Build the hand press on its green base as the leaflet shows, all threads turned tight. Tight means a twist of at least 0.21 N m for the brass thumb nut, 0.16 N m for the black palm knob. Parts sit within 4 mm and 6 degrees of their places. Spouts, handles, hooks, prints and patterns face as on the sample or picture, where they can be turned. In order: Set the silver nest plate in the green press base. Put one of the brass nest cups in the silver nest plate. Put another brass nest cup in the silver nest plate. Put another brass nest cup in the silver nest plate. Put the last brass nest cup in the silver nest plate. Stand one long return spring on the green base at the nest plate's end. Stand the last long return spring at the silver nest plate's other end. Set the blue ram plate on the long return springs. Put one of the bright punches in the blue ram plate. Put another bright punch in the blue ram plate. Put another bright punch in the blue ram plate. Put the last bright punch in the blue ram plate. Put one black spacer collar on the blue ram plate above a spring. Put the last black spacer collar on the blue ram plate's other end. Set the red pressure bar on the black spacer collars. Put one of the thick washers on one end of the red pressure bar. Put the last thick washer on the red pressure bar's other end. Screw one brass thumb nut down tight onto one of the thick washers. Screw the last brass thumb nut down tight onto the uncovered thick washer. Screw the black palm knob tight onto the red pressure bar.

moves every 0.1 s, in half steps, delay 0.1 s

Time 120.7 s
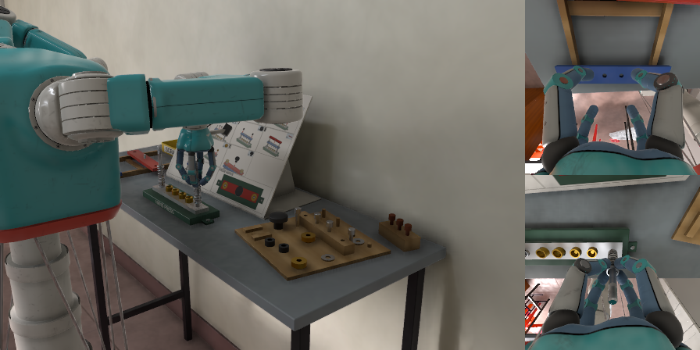C519 R462607546500600500487500401013t500488623i513500623m500514623r486500623e507546489 L382607632500600500598500482070t500542623i542500623m500458623r459500623e317521637

R500504498i486502493r514502493
Ri486502493r514502493
Rt500508496i486503493r513503493
Ri486503493r513503493
Ri486503493r513503493
Ri486503493r513503494
Rt500506497i489502495m500489495r510502495
Rt500502499i496501498m500496498r504501498
Rt500499500i501500500m500501500r499500500
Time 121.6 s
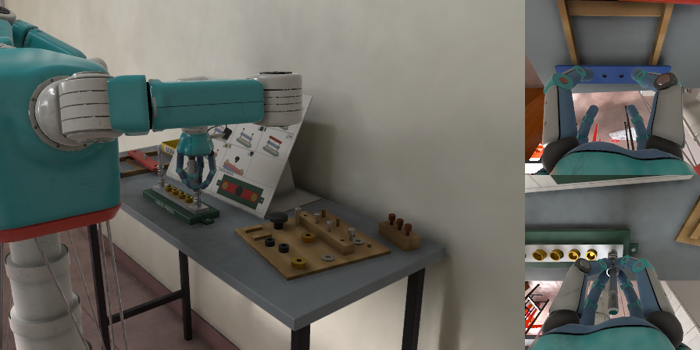C519 R462608546500600500487500401017t500486623i515500624m500516623r485500623e507546489 L382607632500600500598500482070t500542623i542500623m500458623r459500623e317521637

Rt500498500i502500500m500502500r498500500
Rt500497500i503500500m500503500r497500500
Rt500496500i504500500m500504500r496500500
hold
Ri503500500m500502500r498500500
Rt500499500
Rt500499500
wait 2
L500504500
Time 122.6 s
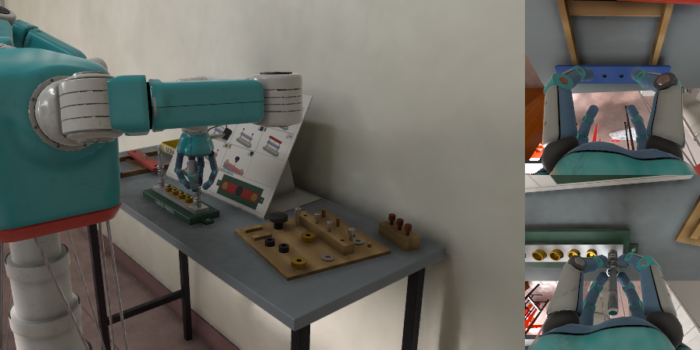C519 R462608546500600500487500401025t500481623i519500623m500519623r481500623e507546489 L382607632500600500598500482070t500542623i542500623m500458623r459500623e317521637

L500514500
L500530498
L498540498
L498540500
L500534500
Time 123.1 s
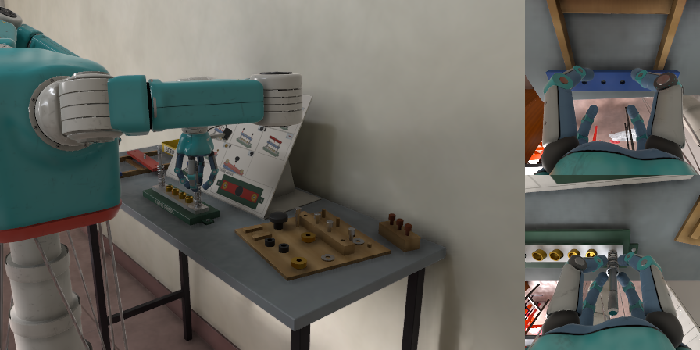C519 R462608546500600500487500401025t500481623i519500623m500519623r481500623e507546489 L382615632500600500598500482070t500542623i542500623m500458623r459500623e321524640

L500526500
L500520498
L498516498
L498512500
L500506500
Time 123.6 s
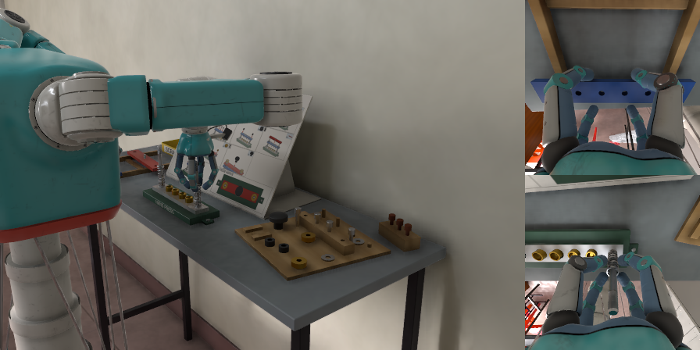C519 R462608546500600500487500401025t500481623i519500623m500519623r481500623e507546489 L382622632500600500598500482070t500542623i542500623m500458623r459500623e323526641

hold
hold
Lt500496500i496500500m500504500r504500500
Lt500488500i488500500m500512500r512500500
Lt500488500r512500500
Lt500492500i492500500m500508500r508500500
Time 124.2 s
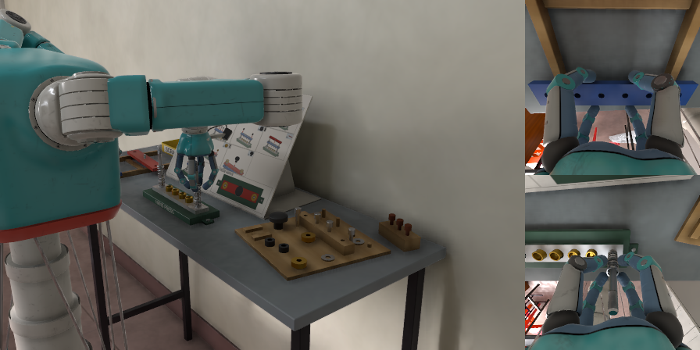C519 R462608546500600500487500401025t500481623i519500623m500519623r481500623e507546489 L382622632500600500598500482054t500534623i534500623m500466623r466500623e324526641

Lt500495498i491500498m500508498r509500497
Lt500485494i478500492m500521492r522500491
Lt500476489i467500483m500533484r533500483
hold
Li469500485r531500485
Lt500479491
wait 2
R500488498 L498486498
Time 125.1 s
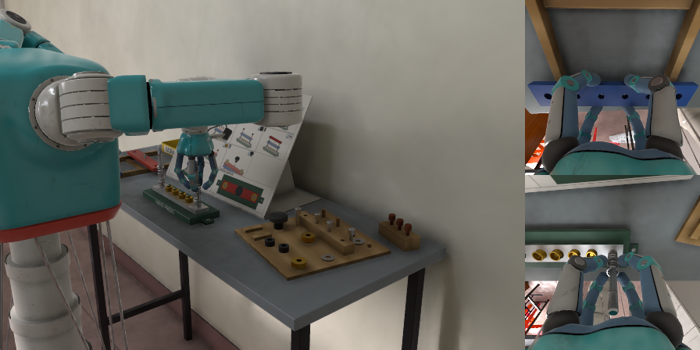C519 R462608546500600500487500401025t500481623i519500623m500519623r481500623e507546489 L382622632500600500598500482048t500531622i531500622m500469622r469500622e324526641

R498472498 L500472498
R498452498 L503454495
R502436498 L510438488
R517424493 L527430470
R536426485 L544432453
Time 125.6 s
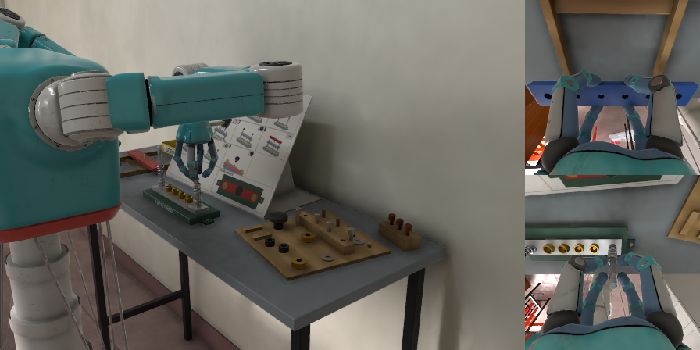C519 R464594545500600500487500401025t500481623i519500623m500519623r481500623e507538487 L385609629500600500598500482048t500531622i531500622m500469622r469500622e322523640

R564462474 L558442440500498500500
R587502465 L565454433e579474511
R597520461e518510421 L568460430
R597520461e513508426 L568460428500498500500
R597518463e508508433 L566462429
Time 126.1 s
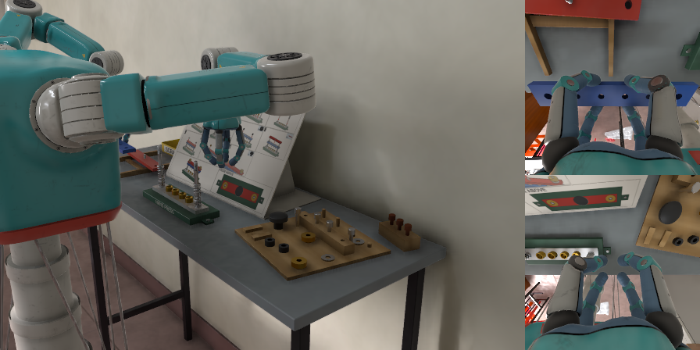C519 R487593536499600500487500401025t500481623i519500623m500519623r481500623e511538468 L403597611500600500599500483048t500531622i531500622m500469622r469500622e343516642

R597520461e504508436 L566462431500498500500
R597520461 L568462430
R597518461 L566462431
R595518464 L566462431500498500500
R593520464 L566460431
